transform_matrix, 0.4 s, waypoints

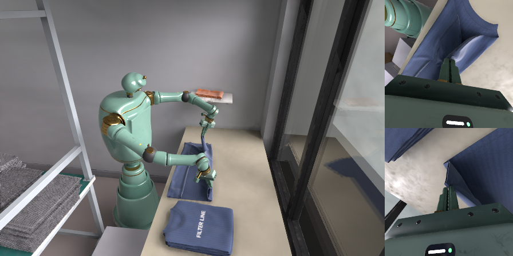R 674 -196 903, 27 17 -95, -95 18 -24, 2. L 503 275 985, -30 -12 -95, 75 59 -31, 2. Base. Camera 877 -1267 1877, -25 85 -47, 96 29 1
right matrix: -0.131 -0.954 0.270 0.674 -0.969 0.181 0.167 -0.196 -0.208 -0.240 -0.948 0.903; gripper: 0.002
left matrix: -0.591 0.749 -0.299 0.503 0.802 0.585 -0.119 0.275 0.086 -0.310 -0.947 0.985; gripper: 0.002
base: 0.000 0.000 0.000

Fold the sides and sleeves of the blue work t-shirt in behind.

right matrix: -0.131 -0.954 0.271 0.674 -0.969 0.181 0.167 -0.196 -0.208 -0.241 -0.948 0.903; gripper: 0.003
left matrix: -0.583 0.772 -0.254 0.512 0.808 0.583 -0.085 0.276 0.083 -0.255 -0.963 0.992
base: 0.001 0.000 0.000
